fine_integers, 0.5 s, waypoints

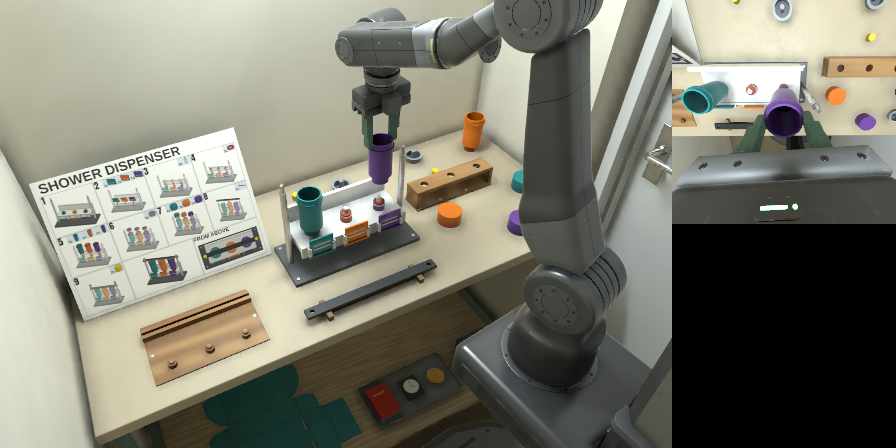R 541 27 272, -1 0 -100, -3 -100 0, 50. Base. Camera -230 614 907, 63 -39 -67, -54 -84 -3
54132,2677,27236,31370,-464,-81,5038,0,0,0

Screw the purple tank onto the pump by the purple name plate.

54078,2802,22082,31395,-450,-47,4043,68,73,0
